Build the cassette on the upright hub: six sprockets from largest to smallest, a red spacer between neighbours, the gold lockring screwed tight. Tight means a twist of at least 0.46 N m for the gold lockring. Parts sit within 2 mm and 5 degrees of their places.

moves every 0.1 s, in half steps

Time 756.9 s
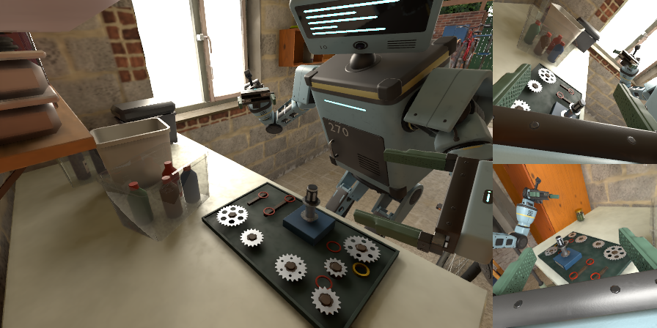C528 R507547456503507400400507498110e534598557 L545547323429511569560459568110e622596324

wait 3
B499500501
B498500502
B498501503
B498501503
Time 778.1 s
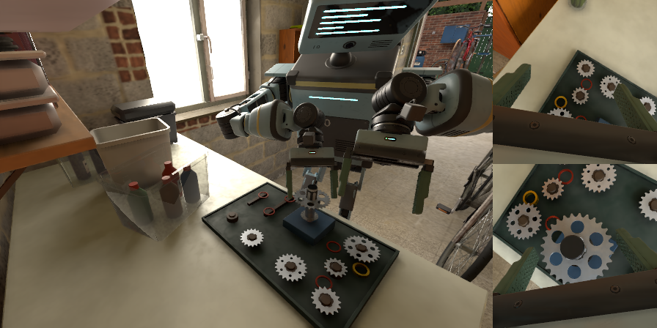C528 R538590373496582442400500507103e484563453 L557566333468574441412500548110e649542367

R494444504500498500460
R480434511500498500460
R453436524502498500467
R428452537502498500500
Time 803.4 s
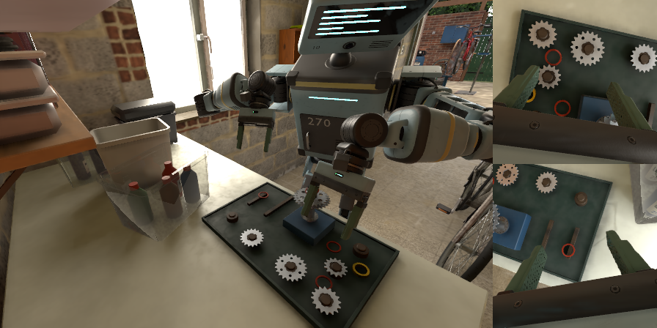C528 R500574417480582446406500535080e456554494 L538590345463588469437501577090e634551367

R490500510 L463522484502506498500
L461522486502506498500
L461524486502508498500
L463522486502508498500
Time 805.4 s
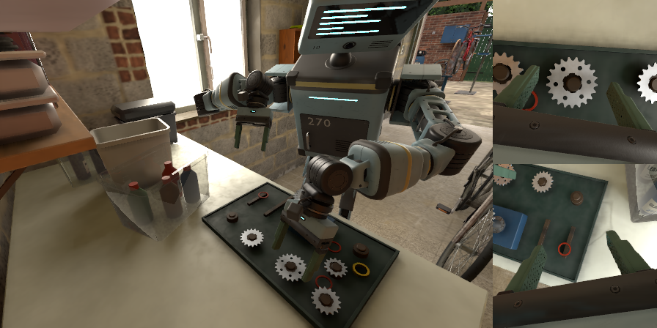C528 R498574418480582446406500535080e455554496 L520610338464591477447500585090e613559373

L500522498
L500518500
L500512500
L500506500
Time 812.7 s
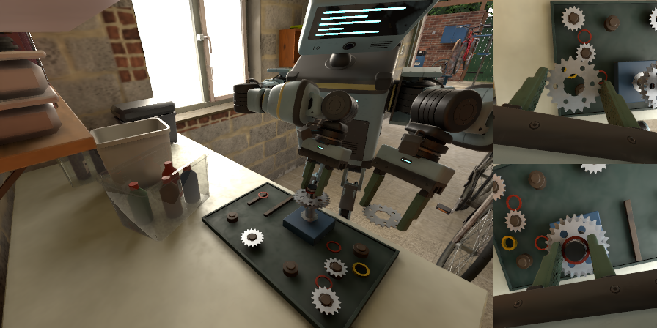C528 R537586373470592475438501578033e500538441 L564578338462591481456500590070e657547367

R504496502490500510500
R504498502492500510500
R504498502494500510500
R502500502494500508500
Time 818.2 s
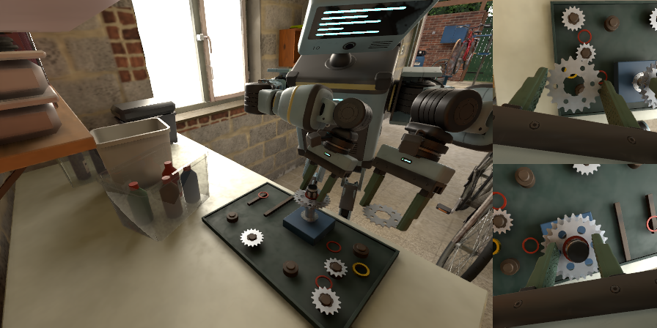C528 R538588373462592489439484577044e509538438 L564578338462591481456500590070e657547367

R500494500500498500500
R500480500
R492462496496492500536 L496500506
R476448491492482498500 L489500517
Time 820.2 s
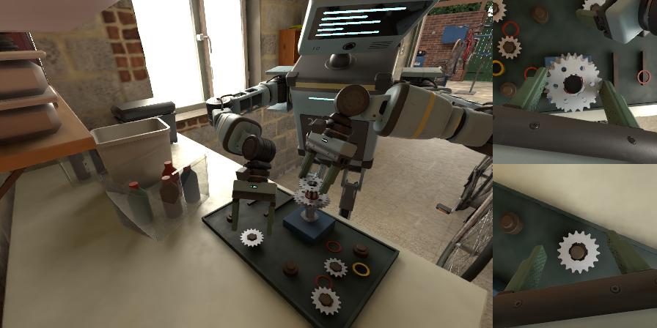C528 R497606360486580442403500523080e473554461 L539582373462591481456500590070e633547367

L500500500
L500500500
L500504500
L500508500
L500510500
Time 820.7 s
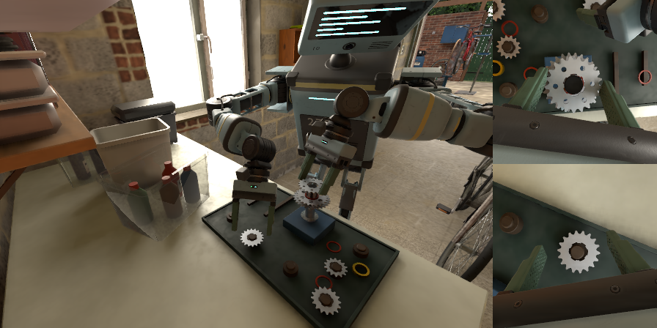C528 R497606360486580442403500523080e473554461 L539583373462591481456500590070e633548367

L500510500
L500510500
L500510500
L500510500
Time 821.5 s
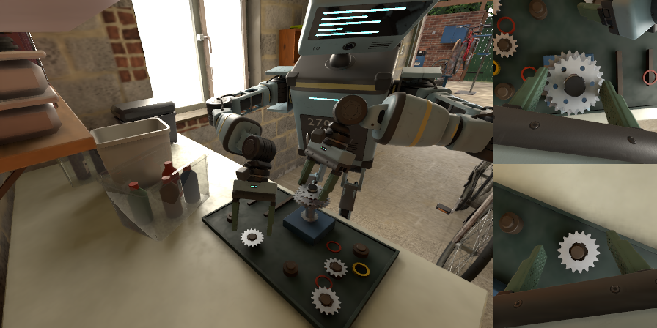C528 R497606360486580442403500523080e473554461 L539587373462591481456501590070e633550367

L500508500
L500510500
L500510500
L500510500
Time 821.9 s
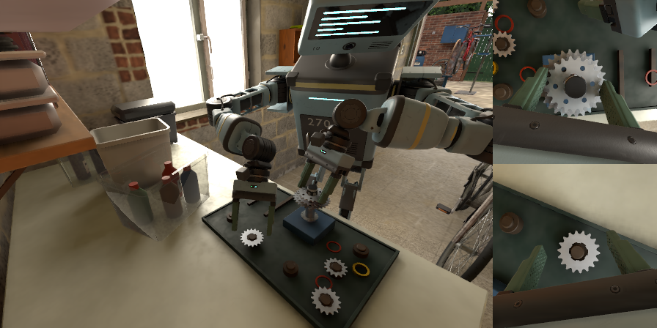C528 R497606360486580442403500523080e473554461 L539589373462591481456500590070e633551367

L500508500
hold
hold
R500502500 L500500500500500500500
hold
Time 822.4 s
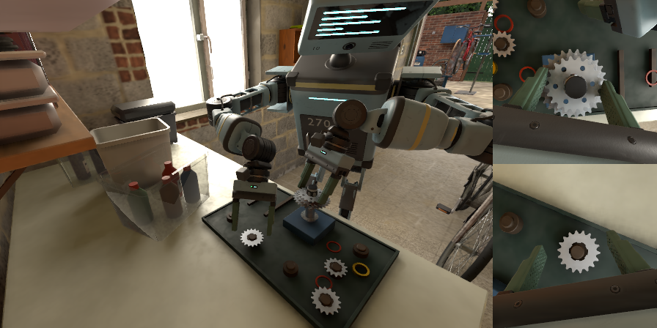C528 R497606360486580442403500523080e473554461 L539589373462591481456500590070e633551367

hold
hold
L500500500500500500511
hold
hold
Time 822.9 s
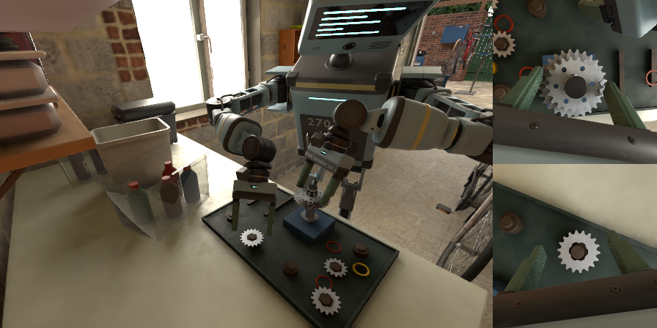C528 R497606360486580442403500523080e473554461 L539589373462590481456500590081e634551367

hold
L500496500
L500484500500502498500
L500466500500508498466
L500446498500520494500
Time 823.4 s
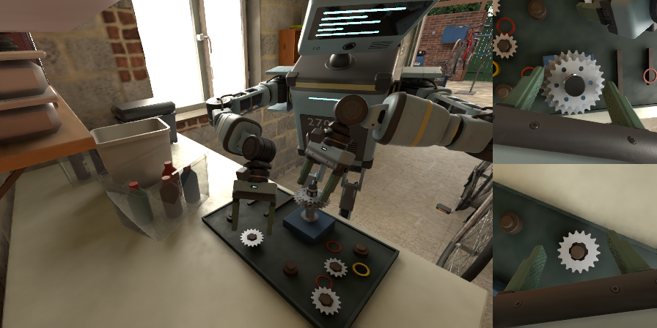C528 R497606360486580442403500523080e473554461 L539586373462591482458501591071e633549367

L505434488500528492500
L515436473500532490500
R500500500 L526450457500534490500
L533468442500534490500
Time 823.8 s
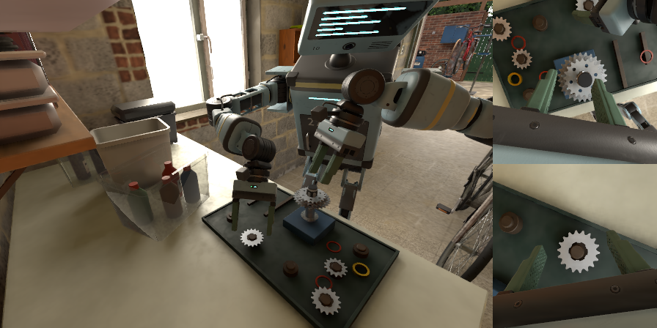C528 R497606360486580442403500523080e473554461 L542572368465593491481503598047e634543367

L535488436498534490500
L535510438498534490500
L528534453499534488500
L517562473499534488500
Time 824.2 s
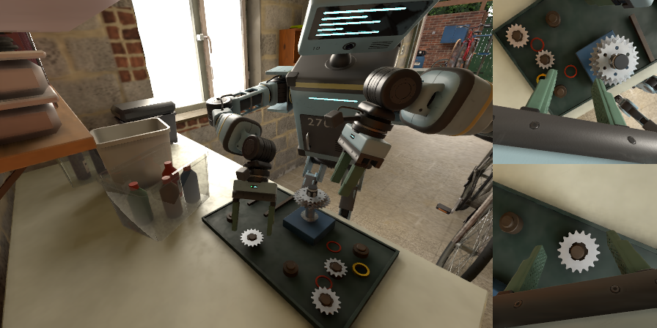C528 R497606360486580442403500523080e473554461 L549574355471596498507504600047e638543366

L506578492498534490500
L502582500498534490500
L500582502498534490500
L500582502500534490500
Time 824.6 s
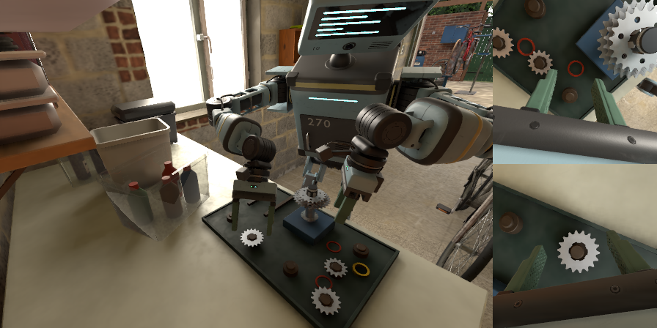C528 R497606360486580442403500523080e473554461 L550592354479598504534503594047e636551366

L500578504500534490500
L502574502500530490500
L502562502500524492500
L500544502498514496500
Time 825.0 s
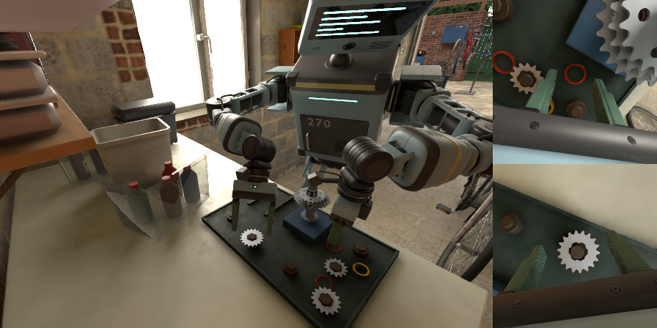C528 R497606360486580442403500523080e473554461 L551608355488599508554500584047e632557367

L500526500498506500500
hold
L500502500
hold
hold
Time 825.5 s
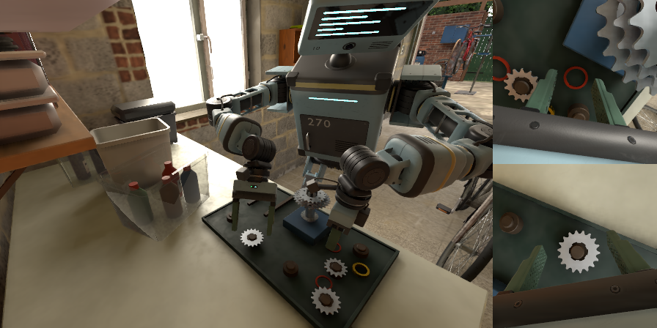C528 R497606360486580442403500523080e473554461 L551611355488599507557501582047e632559368

L502510502
L502520504
L502524504
L500520502
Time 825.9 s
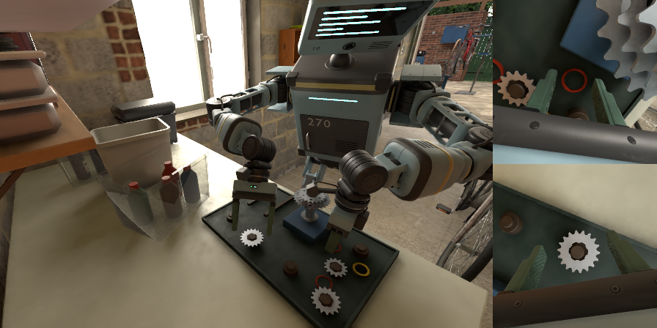C528 R497606360486580442403500523080e473554461 L551615356488599507557501582047e632561368

L500516500
L500512500
L500506500
hold
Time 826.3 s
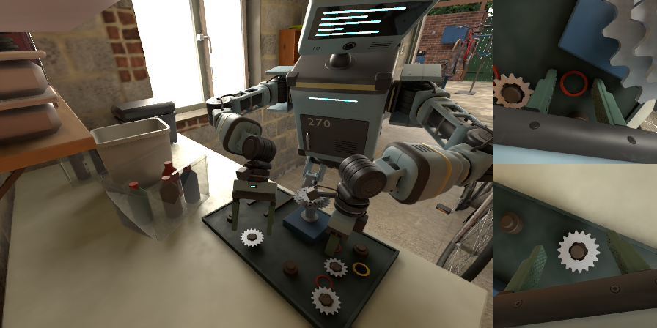C528 R497606360486580442403500523080e473554461 L551617356488599507557500582047e632562368

hold
L500504500500500500477
hold
hold
hold
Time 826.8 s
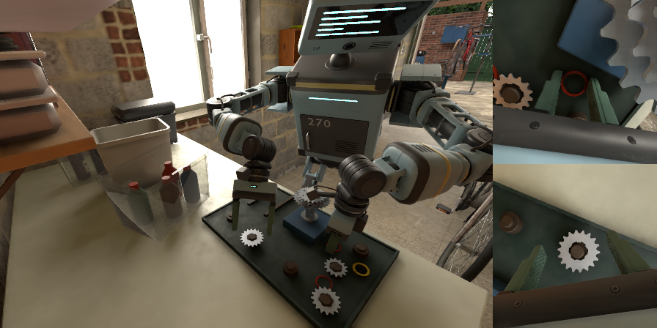C528 R497606360486580442403500523080e473554461 L551617356488599508557500582034e632562368

L500494498
L500476498500498500500
L498448498500490500500e502470496
L498426498500478500500e502458494
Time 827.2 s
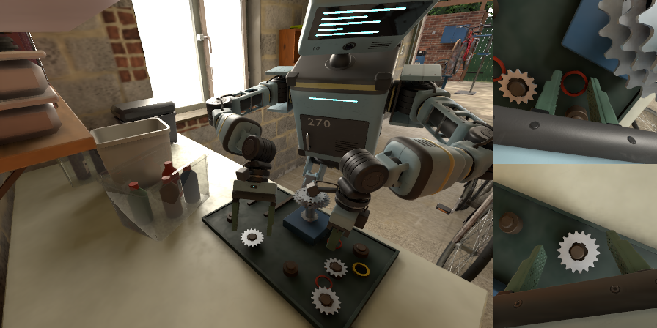C528 R497606360486580442403500523080e473554461 L551611355488599507554500584034e632559368

L500408498500468500500
L500400498500464500500
L498396498500462500500
L494396504502462500500
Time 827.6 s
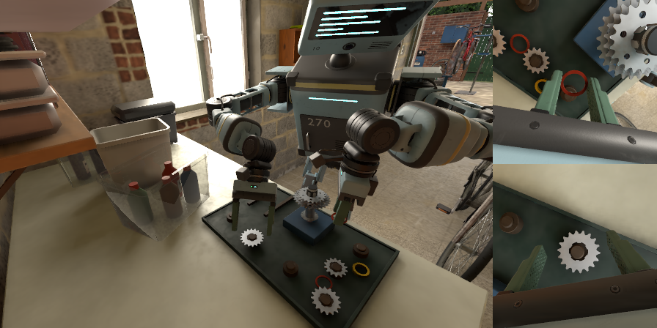C528 R497606360486580442403500523080e473554461 L551590355486599504529501596034e632548367

L483420525500464500500
L465454558500462500500
L455486574500464500500
L457504572500468500500
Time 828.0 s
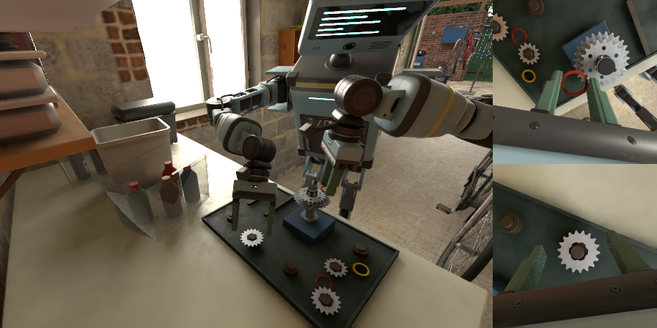C528 R497606360486580442403500523080e473554461 L544578365486599500502501600034e626542368

L466512556500476500500
L481518533502488500500
L493514514502496500500
L498508504
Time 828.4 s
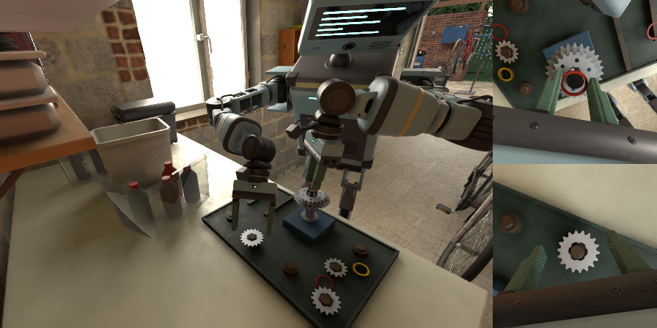C528 R497606360486580442403500523080e473554461 L539581374486599499490500600034e621543369

hold
hold
hold
R500502500 L500502500498500494500
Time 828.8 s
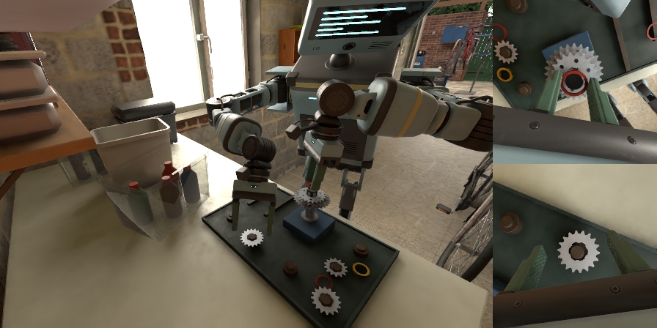C528 R497606360486580442403500523080e473554461 L539581374487599498490500600034e621543369

R500506500 L500504502493500484500
R500508500 L498506502491500478500
R498508502 L498510500493500480500
R500508500 L500510500495500484500
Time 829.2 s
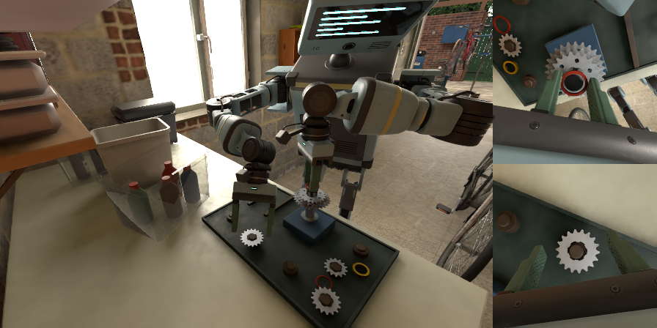C528 R497608360486580442403500523080e473555461 L539583374501600493491507599034e614541371

R500510500 L500510500496500490500
R502510500 L498506500498500496500
R500508500 L500506500
R500508500 L500508500
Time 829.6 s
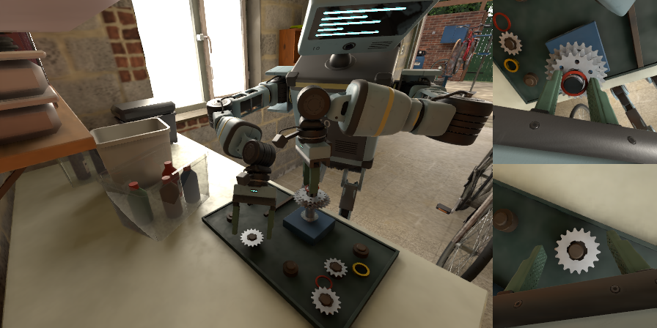C528 R497610360486580442403500523080e473556461 L539584374504600492491508599034e612541372

R500508500 L502506498
R500506500 L504502498502500504500
R500504500 L504500498505500516500
R502506500 L504502500507500524500
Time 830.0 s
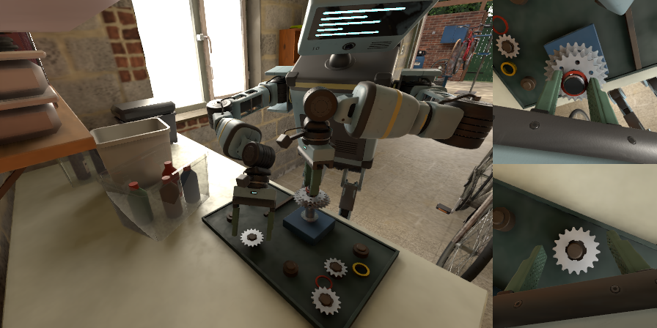C528 R497611360486580442403500523080e474557461 L539585374496600494490505599034e615542371

R502506500 L502502500509500522500
L502504500507500516500
R500502500 L500508500502500508500
R500504500 L500510500
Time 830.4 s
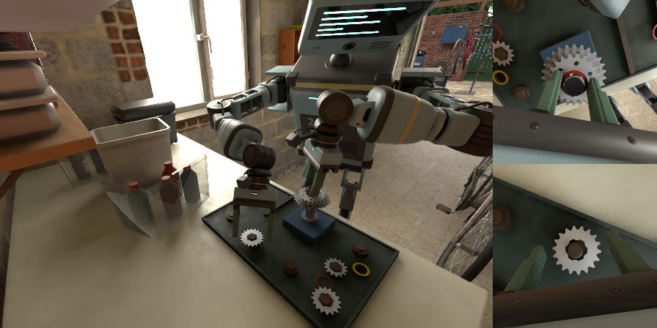C528 R497612360486580442403500523080e474557461 L539586374486599498490501600034e622546369

L500510500
L500510500
L500512500
L500510500
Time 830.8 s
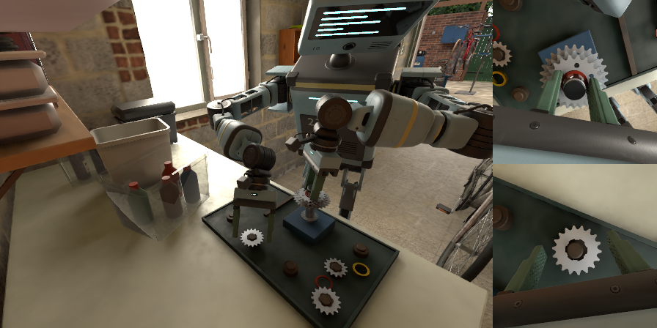C528 R497613360486580442403500523080e474557461 L539589374486599498490500600034e622547369

hold
hold
L500500500
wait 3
R500500500500500500472 L500500500500500500511
hold
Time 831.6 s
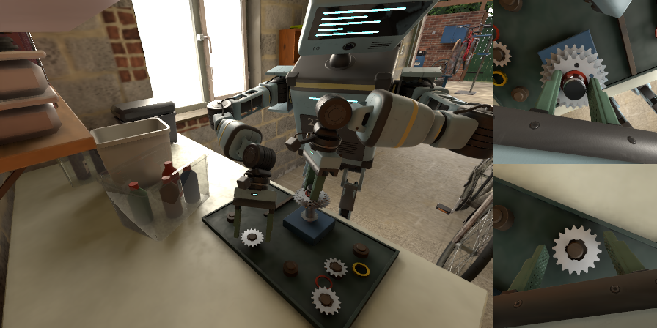C528 R497613360486580442403500523066e474557461 L539589374486599498490500600043e622547369

hold
hold
R500498500
R500490500 L500490500500498500500
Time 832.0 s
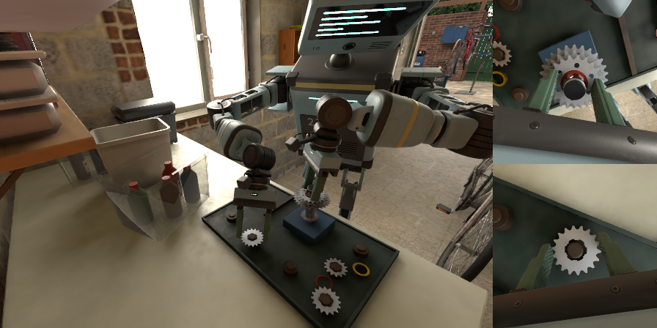C528 R497612360486580442403500523060e474557461 L539588374486599498490500599045e622547369

R500478500 L500476498500496500500
R504468502 L497458488500486502500
R510462504500498500500 L497450476498472502500
R522452507500494500500 L498460456496466502500
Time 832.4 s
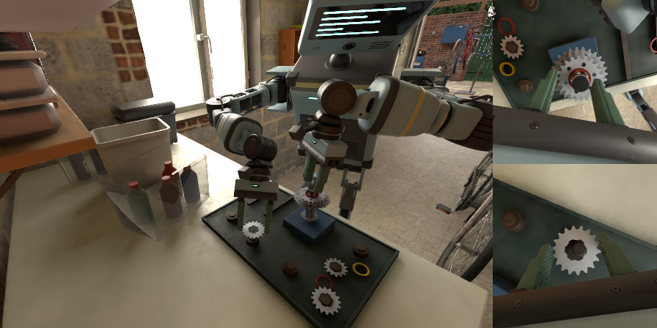C528 R499606361486580442403500522060e473554462 L539580371486599496478501598045e621543369

R537442510500494500500 L497480438496466504500
R545440514500494500500 L497500430498466504500
R549440514500494500500 L497516430498466504500
R549440514500494498500e504462496 L497530436496466504500
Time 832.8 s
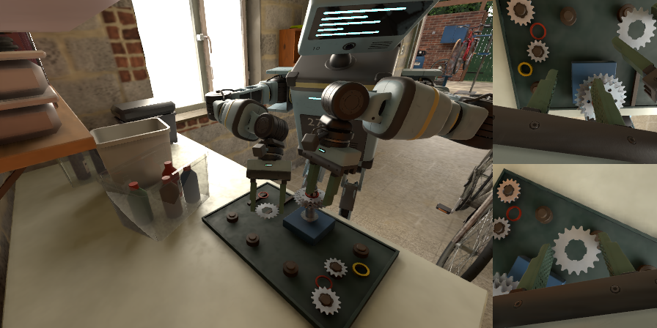C528 R509591364490580441401500517060e473548461 L538580355485598490451501587045e621542369

R551438516500494500500 L497538440496464504500
R555444518502494500500 L497546444496464504500
R559450515502492500500 L500550450498466502500
R563458517500492500500 L500550450498466502500
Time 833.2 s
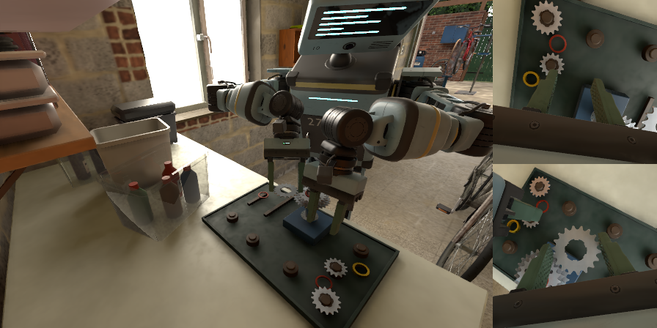C528 R520580367493580441401500512060e475541459 L538589344486598485431502573045e620546369

R569470521500494500500 L498552450496466504500
R567486521500496500500 L498552452496466504500
R559498517500496500500 L500550454496466504500
R543510514500496500500 L500552460496466504500
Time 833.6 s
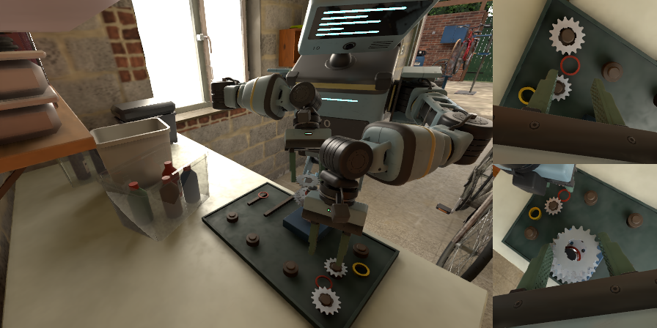C528 R534577371495580441400500509060e480538455 L538601333488597479414501552045e616551371

R528516509500496498500 L501552470498470502500
R514518505 L499544484498480502500
R504518502 L500530494498490502500
R502512500 L500516500
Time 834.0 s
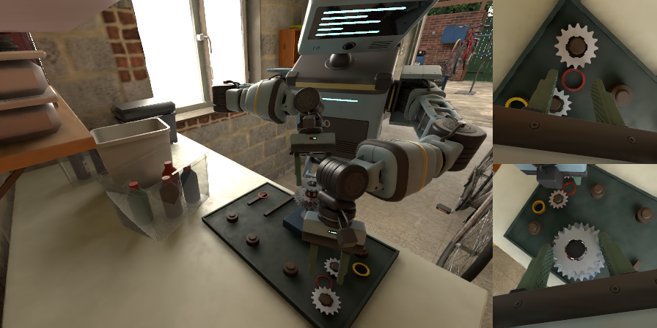C528 R538581373496580441400501507060e481540454 L538611329491597476407500537045e614556372

hold
hold
L500500500
R500502500 L500504498
R500504498 L500508498
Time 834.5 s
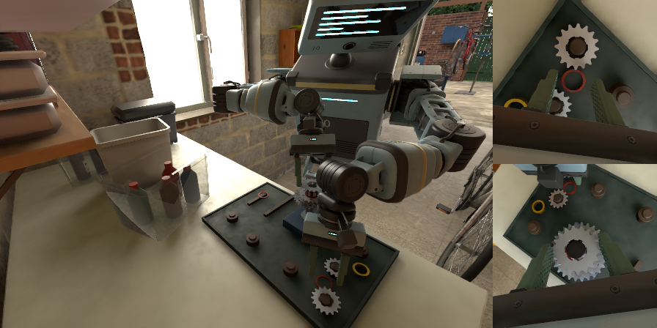C528 R539581373496580441400501507060e481541454 L538611329490597476407500537045e614556372

R500506498 L498512500
R500506500 L498512500
R500506500 L500512500
R500506500 L500510500
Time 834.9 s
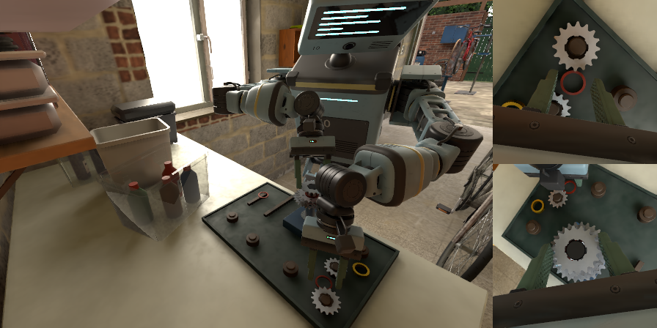C528 R538583372496580441400501507060e481541453 L538614329490597476407500537045e613558372

R500508500 L500510500
R500510500e500496500 L500510500
R500510500e500496500 L500510500
R500508500e500502500 L500508500
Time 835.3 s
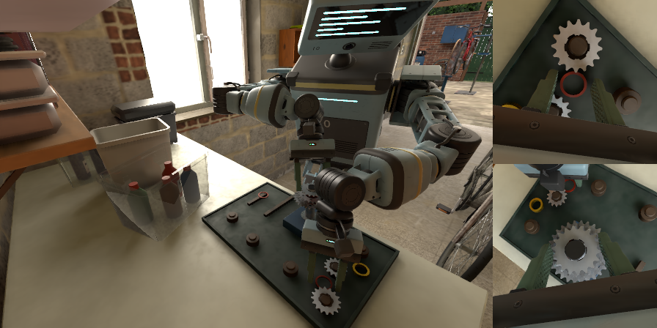C528 R539585372496580441400500507060e481541453 L538616329491597476407500537045e613559372

R500508500 L500506500
R500508500 L500506500
R500510500
R500510500
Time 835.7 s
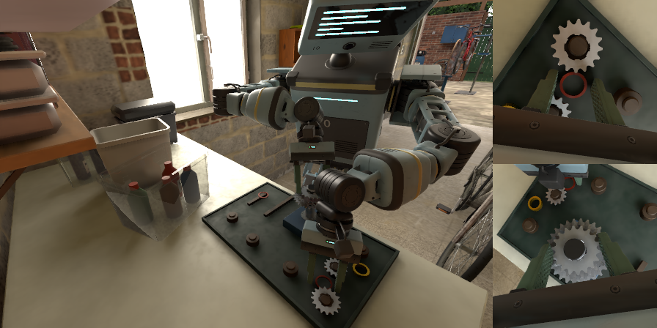C528 R539587372496580441400500507060e481542453 L537617329490597476407500537045e613559373

R500510500
R500510500
hold
hold
R500500498500500500500
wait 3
R500500500
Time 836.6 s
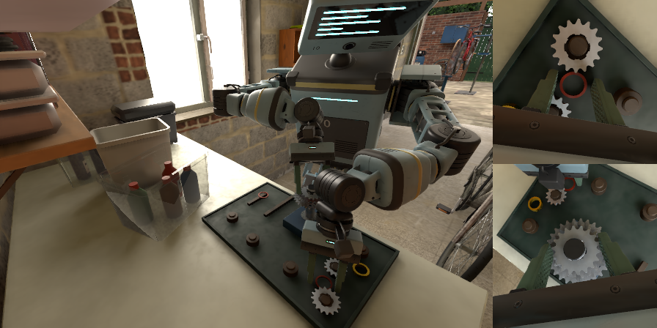C528 R539587372496580440400500507060e481543453 L537617329490597476407500537045e613559373

hold
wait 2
R500500498500500500511 L500504500500500500479
hold
hold
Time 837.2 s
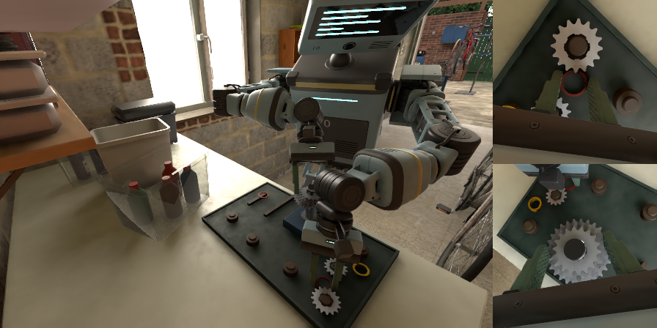C528 R539587372496580440400500507071e481543453 L537617329490597476407500537034e613559373

hold
hold
R500492500502500500500 L492496504
R498482502504500500481 L484484511
R489470513504500500500 L487460515500506500500
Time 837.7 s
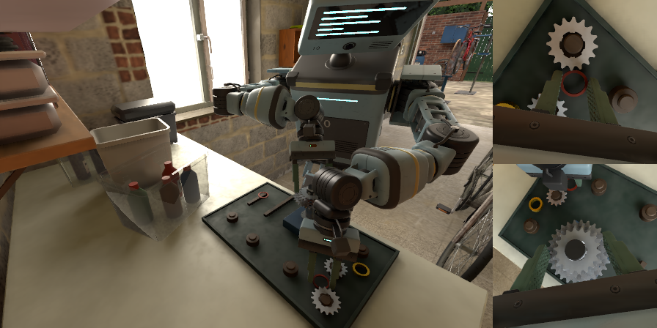C528 R538585372496581441400500507068e481542453 L536615330490597476407500537034e612558373

R479464527508500500500 L495438520500514500500
R462486546510500500500 L504424534500520500500
R449522562512500499500 L506420552500524500500
R441544571514500499500 L505418562500526500500
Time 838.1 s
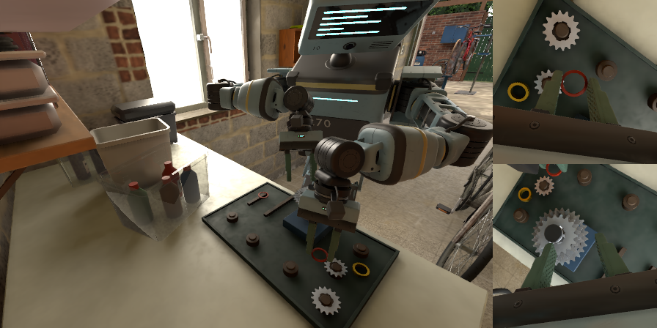C528 R531583382496584447400500507052e474540461 L536600338487596477413500550034e617552370

R443550573514500499500e451516560 L503418566502528498500
R443550571512502499500e455514562 L505422568502528498500
R445548571514502499500 L507428572502528500500
R445550571514500499500 L508444582502528500500
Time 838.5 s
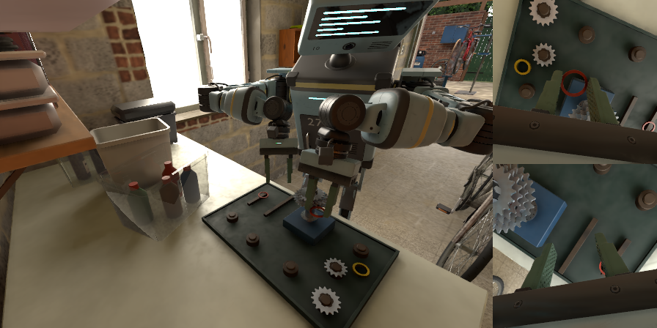C528 R518594398497589455400500508052e463544475 L537583353483597481426500567034e622544369

R447550564512500499500 L508462590500528500500
R460548550512500499500 L508486584500524500500
R475544531510500500500 L507502570502518500500
R489536515 L506516542502512498500
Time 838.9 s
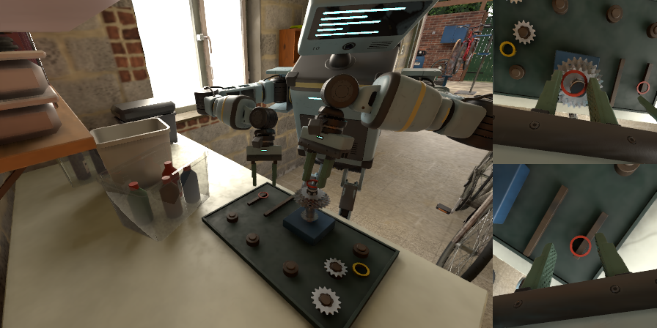C528 R509603408497593462400500508052e458549485 L538578369479596483438500579034e624543368

R496528504 L503522518
R498516500 L500516506
hold
hold
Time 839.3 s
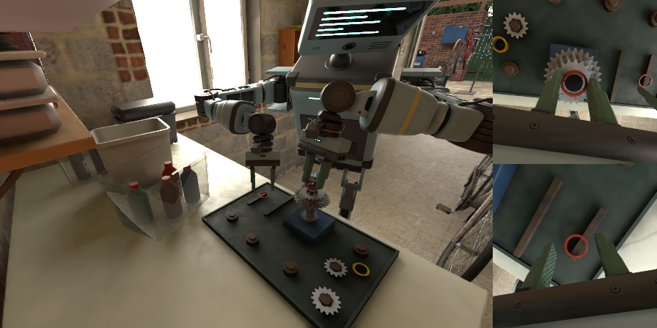C528 R508608409497593463400500508052e458551486 L539581373480597485441500581034e624545368

L500500500
L500504502508500494500
L500506502513500485500
R500500500 L500508502515500481500
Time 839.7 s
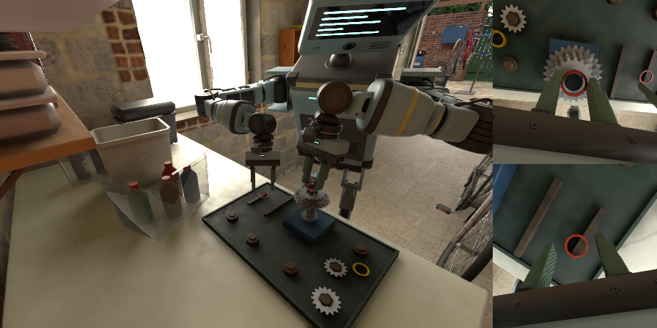C528 R508608409497593463400500508052e458551486 L539582373486599491441499581034e622544369

L500510500513500483500
L498510500510500490500
L500508498
L500508498500500498500
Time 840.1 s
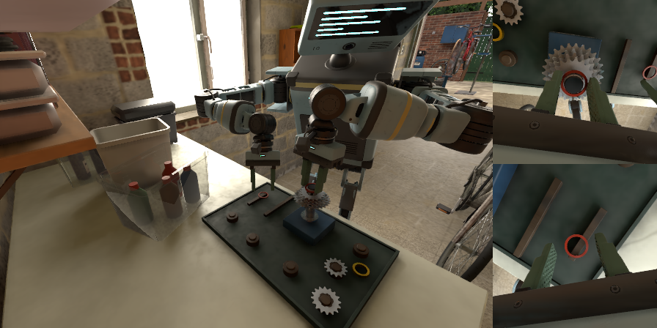C528 R508608409497593463400500508052e458551486 L539584373493600497441498581034e618545370

L500508498
L500506502
L502502502500500502500
L504500502494500508500
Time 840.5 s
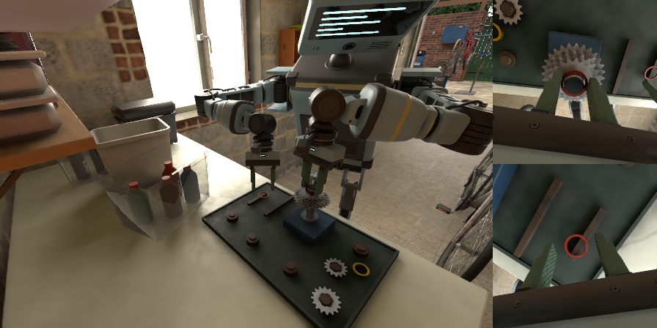C528 R508608409497593463400500508052e458551486 L539585373493600497441499581034e618545370

L502502502487500517500
L502502502485500519500
L500502502487500515500
L500506500492500508500
